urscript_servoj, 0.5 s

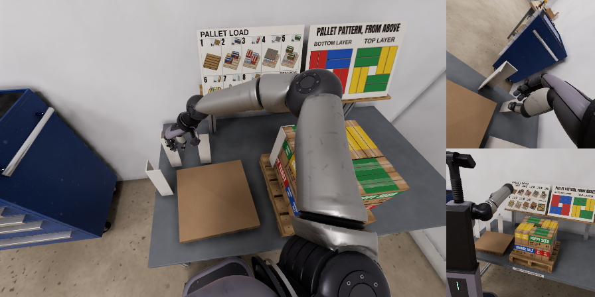R joints 116 30 44 90 -40 -29 -35, 540 -34 278, -4 -2 -100, 47 88 -3, 14, tips 13 26 105, 18 52 106, 4 52 106, -11 53 102. Torso joints 784. Base. Head -23 53. Camera 120 -31 789, 56 -23 -80, -39 -92 0
servoj([2.0332, 0.5263, 0.7665, 1.5744, -0.7061, -0.5116, -0.6091])
rq_move(211)
set_thumb([0.013, 0.026, 0.105])
set_index([0.018, 0.052, 0.106])
set_middle([0.004, 0.052, 0.106])
set_ring([-0.011, 0.053, 0.102])
set_torso([0.784])
set_base([0.000, 0.000, 0.0000])
set_head([-0.4005, 0.9208])

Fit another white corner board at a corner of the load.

servoj([1.7458, 0.1928, 1.0274, 1.1433, -0.6325, -0.7231, -0.9437])
rq_move(210)
set_index([0.018, 0.052, 0.105])
set_middle([0.004, 0.052, 0.105])
set_ring([-0.011, 0.052, 0.102])
